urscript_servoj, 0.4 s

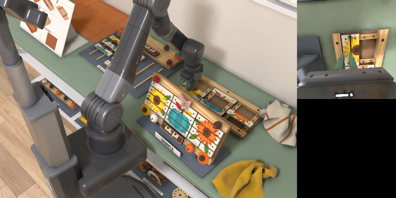R joints -12 48 92 0 40 94, 542 33 67, 0 0 -100, 99 14 0, 14. Torso joints 494. Base. Camera -300 -776 1229, 41 55 -73, 79 -61 -2
servoj([-0.2055, 0.8374, 1.6102, -0.0058, 0.6953, 1.6381])
rq_move(223)
set_torso([0.494])
set_base([0.000, 0.000, 0.0000])

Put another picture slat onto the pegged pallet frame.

servoj([-0.3547, 0.7721, 1.6701, -0.0068, 0.7018, 1.7966])
rq_move(163)
set_base([0.000, 0.000, -0.0001])
